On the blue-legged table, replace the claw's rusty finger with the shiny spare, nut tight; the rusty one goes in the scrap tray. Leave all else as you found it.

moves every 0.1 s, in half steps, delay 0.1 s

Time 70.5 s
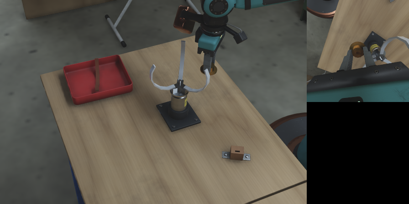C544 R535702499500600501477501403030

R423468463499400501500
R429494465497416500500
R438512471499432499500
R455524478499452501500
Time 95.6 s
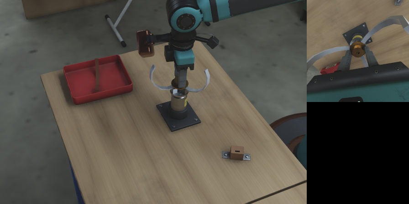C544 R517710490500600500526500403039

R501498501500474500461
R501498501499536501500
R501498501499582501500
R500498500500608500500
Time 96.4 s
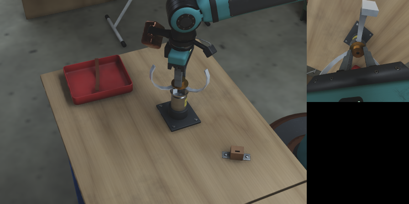C544 R517710490500600500452500412031

R501498501500608500500
R501498501500574500500
R501498501500528500510
R501498501500466500508
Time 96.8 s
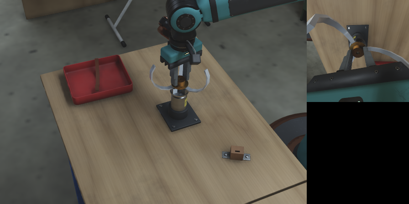C544 R517710490500600500416500446031

R501498501500420500500
R501498499500394500500
R501498499500386500500
R503498500499386501500
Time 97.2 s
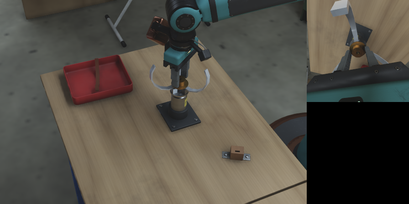C544 R517710490501600500461501408039

R503498500499386501500
R503498500499386501500
R501498501500392500500
R501498501500428500500
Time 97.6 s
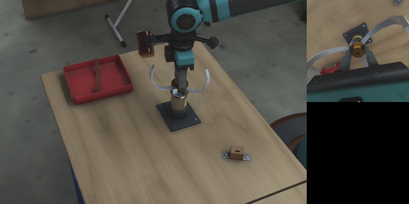C544 R517710490500600500526500403039

R501498501500474500461
R503498500500534500500
R501498501500582500500
R501498501500608500500
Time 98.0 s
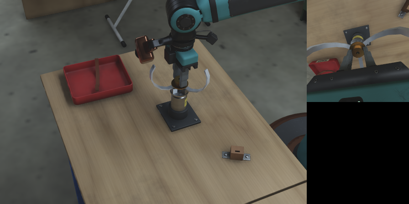C544 R517710490500600500533500406031

R501498501500614500500
R501498501501614501500
R501498501501614501500
R501498501501614501500
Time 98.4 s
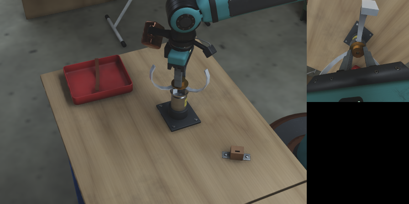C544 R517710490500600500452500412031

R501498501500608500500
R501498501500572500500
R501498501501532501500
hold
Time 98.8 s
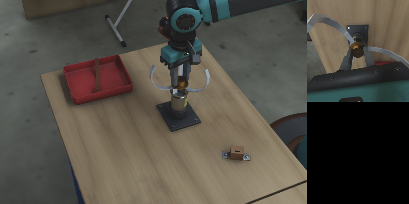C544 R517710490500600500416500446031

hold
R501498501500500500500
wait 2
R501498501500458500510
R501496501500416500508
R503496500500390500500
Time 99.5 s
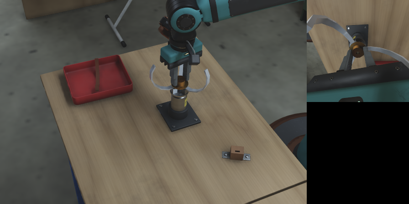C544 R517710490500600500424500435041

R503498500500386500500
R503498500500386500500
R501498499500386500500
R501496499499386501500
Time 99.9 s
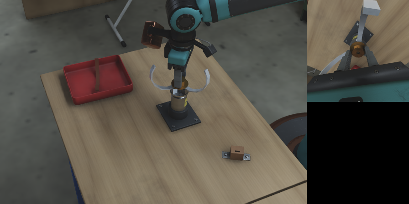C544 R517710490501600500488500401039

R503498500499392501500
R501498501499428501500
R501498501500474500461
R500498500500534500500
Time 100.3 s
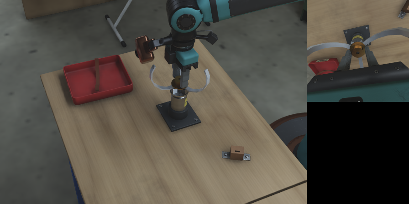C544 R517710490500600500546500411039

R503498500500580500500
R501498501500608500500
R501498501500616500500
R501498501500616500500
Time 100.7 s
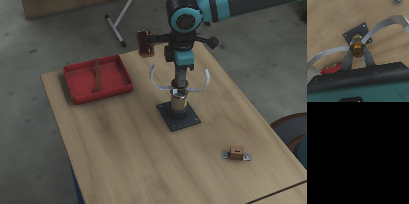C544 R517710490500600500507500400031

R501498501500614500500
R501498501500614500500
R501498501501606501500
R501498501501572501500
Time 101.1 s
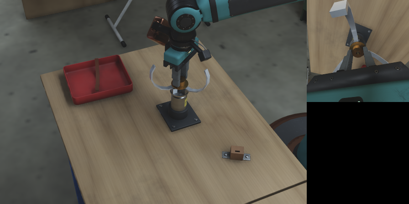C544 R517710490500600500436500423031

R501498501500526500510
R501498501500466500508
R503498500500420500500
R503498500500392500500
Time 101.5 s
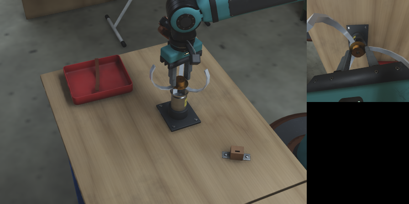C544 R517710490500600500424500435038

R503498500500386500500
R500498500500386500500
R501498499500386500500
R503498500500386500500
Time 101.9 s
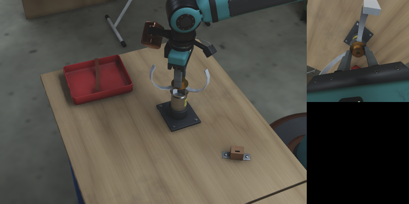C544 R517710490500600500479500402039

R503496500499392501500
R503496500499428501500
R501498501500474500461
R501498501500534500500
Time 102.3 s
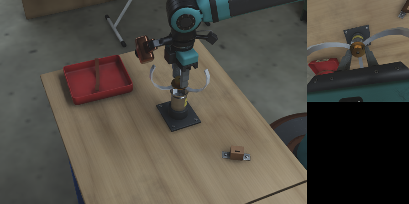C544 R517710490500600500544500410039

R500498500500580500500
R500498500500608500500
R500498500500616500500
R500498500500618500500
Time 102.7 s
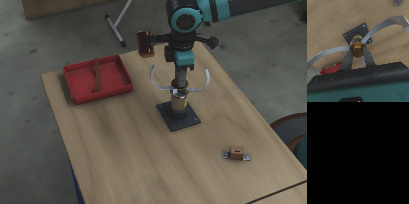C544 R517710490500600500498500400030

R501498501501616501500
R501498501501616501500
R501498501501608501500
R501498501500574500500
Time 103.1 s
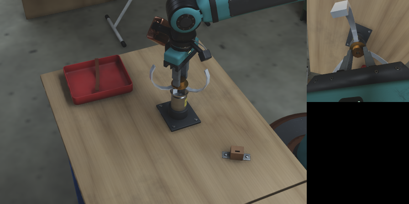C544 R517710490500600500437500423030

R501498501500528500510
R501498501500466500509
R501498501501420501500
R503498500501392501500
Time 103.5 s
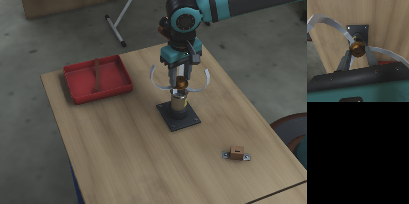C544 R517710490500600500425500434039

R503498500500386500500
R501498499500386500500
R500498500500386500500
R503498500500386500500
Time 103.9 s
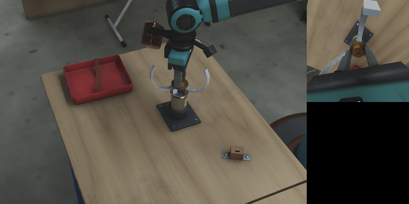C544 R517710490500600501489501401039

R503498500500394500500
R503498500499428501500
R501498501499474501461
R501498501500534500500
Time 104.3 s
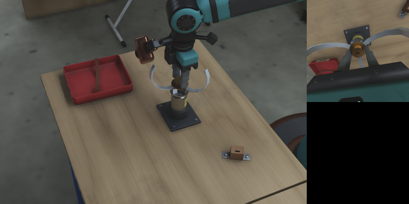C544 R517710490500600501546501411039

R501498501500582500500
R501498501500608500500
R501498501500614500500
R501498501499616501500
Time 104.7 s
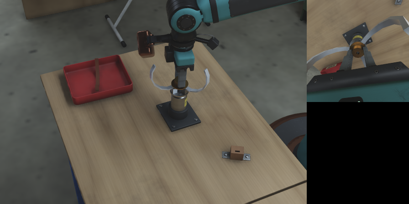C544 R517710490500600501507501400031

R501498501499616501500
R501498501500616500500
R501498501500608500500
R501498501500574500500
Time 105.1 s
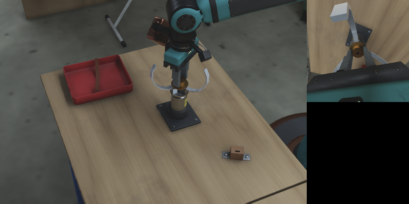C544 R517710490500600500437500423031

hold
hold
hold
R501498501500460500510
